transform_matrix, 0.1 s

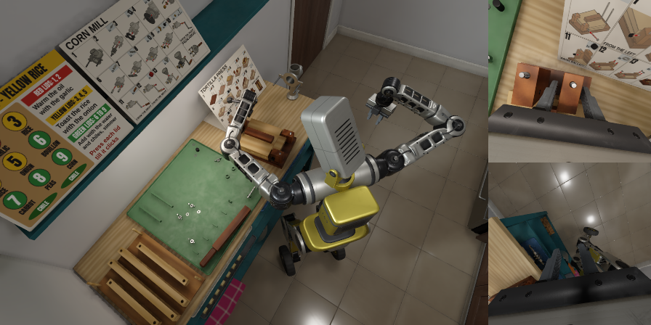R 310 -331 217, 0 1 -100, -89 -46 -1, 34. L 612 249 122, 24 24 -94, 72 -69 0, 45. Base. Camera -322 381 1279, 50 -6 -87, -27 -96 -9
right matrix: 0.464 -0.886 0.003 0.310 -0.886 -0.464 0.006 -0.331 -0.004 -0.005 -1.000 0.217; gripper: 0.034
left matrix: 0.652 0.720 0.236 0.612 0.677 -0.694 0.245 0.249 0.340 0.000 -0.940 0.122; gripper: 0.045
base: 0.000 0.000 0.000

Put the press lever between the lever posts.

right matrix: 0.464 -0.886 0.003 0.310 -0.886 -0.464 0.006 -0.331 -0.003 -0.006 -1.000 0.217
left matrix: 0.658 0.714 0.238 0.611 0.671 -0.700 0.243 0.250 0.340 0.000 -0.940 0.153
